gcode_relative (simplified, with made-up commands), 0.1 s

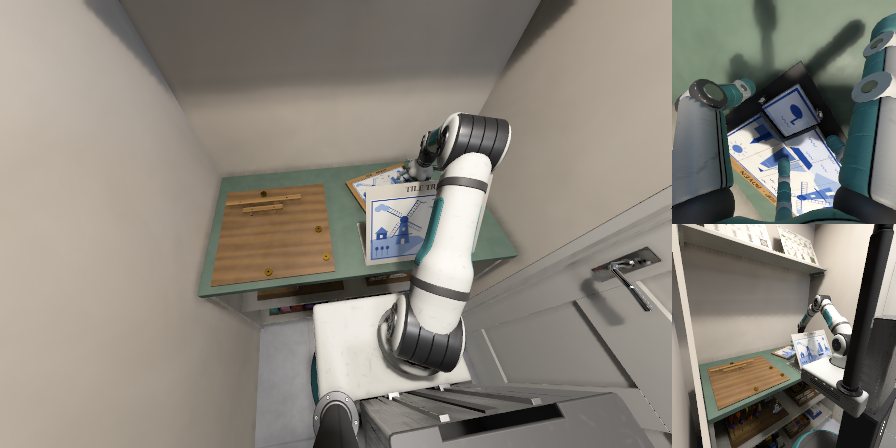R 679 -270 38, 18 -7 -98, -30 95 -12, 113, tips 0 -63 147, 113 -37 129, 40 53 147, -37 51 147, -113 -37 129. Base. Head -8 56. Camera 14 176 778, 55 -8 -83, -13 -99 0

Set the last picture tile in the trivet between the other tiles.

G91 G1 X-1.2 Y-0.6 Z3.3 A0.0 B0.0 C0.0 S100.4
M100 (thumb) 0.0 1.8 0.0
M100 (ring) 1.6 -2.6 0.0
